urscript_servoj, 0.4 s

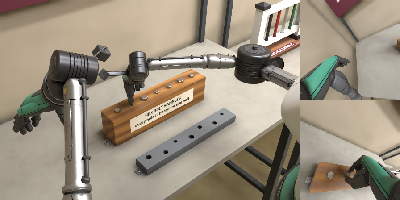R joints 90 36 -85 72 49 -88 84, 652 -275 137, -1 0 -100, 66 -75 -1, 2, tips 17 36 124, 16 60 125, 7 45 62, -10 43 56, -22 42 51. L joints 98 35 -60 89 63 -97 44, 577 144 354, 0 0 -100, -100 0 0, 96, tips 15 12 123, 21 -106 124, 4 -106 125, -13 -107 122, -28 -104 102. Torso joints 277. Base. Camera 132 515 837, 39 -70 -60, -88 -48 -1
servoj([1.5755, 0.6351, -1.4757, 1.2517, 0.8535, -1.5272, 1.4601]) # right
rq_move(251) # right
set_thumb([0.017, 0.036, 0.124]) # right
set_index([0.016, 0.060, 0.125]) # right
set_middle([0.007, 0.045, 0.062]) # right
set_ring([-0.010, 0.043, 0.056]) # right
set_little([-0.022, 0.042, 0.051]) # right
servoj([1.7161, 0.6190, -1.0502, 1.5517, 1.0937, -1.6956, 0.7766]) # left
rq_move(0) # left
set_thumb([0.015, 0.012, 0.123]) # left
set_index([0.021, -0.106, 0.124]) # left
set_middle([0.004, -0.106, 0.125]) # left
set_ring([-0.013, -0.107, 0.122]) # left
set_little([-0.028, -0.104, 0.102]) # left
set_torso([0.277])
set_base([0.000, 0.000, 0.0000])

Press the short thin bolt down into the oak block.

servoj([1.5590, 0.6384, -1.4779, 1.2543, 0.8457, -1.5055, 1.4567]) # right
rq_move(255) # right
set_thumb([0.017, 0.039, 0.123]) # right
set_index([0.016, 0.056, 0.124]) # right
set_little([-0.021, 0.041, 0.051]) # right
set_base([0.000, 0.000, 0.0003])
